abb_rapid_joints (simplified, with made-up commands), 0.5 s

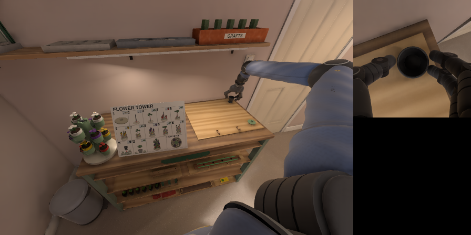R joints 109 70 -126 65 -54 -2 -145, 828 -941 61, 36 -26 -90, -60 -80 -1, 59, tips 0 -41 177, 15 40 178, -15 40 178. Torso joints 601. Base. Head -25 39. Camera 134 -46 647, 70 -32 -64, -42 -91 0
MoveAbsJ [109.2,69.6,-125.8,65.4,-54.1,-1.5,-145.3], v10, fine, tool0;
g_MoveTo 58.7;
Set_thumb [0.0,-41.2,176.5];
Set_index [15.2,40.1,178.1];
Set_middle [-15.2,40.0,178.1];
Set_torso [601.0];
Set_base [0.0,0.0,0.0];
Set_head [-25.0,39.1];

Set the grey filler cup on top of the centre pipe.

MoveAbsJ [108.9,69.5,-125.8,65.4,-53.9,-1.6,-145.2], v10, fine, tool0;
g_MoveTo 40.3;
Set_thumb [0.0,-29.5,176.7];
Set_index [15.2,28.2,178.2];
Set_middle [-15.2,28.1,178.2];
Set_head [-24.9,39.1];
